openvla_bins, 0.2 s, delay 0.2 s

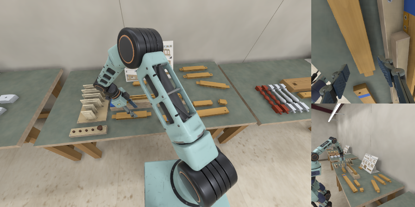R -139 46 792, 42 52 74, -8 -79 60, 66. Base. Camera 727, 0 -61 -79

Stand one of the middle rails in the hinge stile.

128 128 128 128 128 128 122 128 128 128
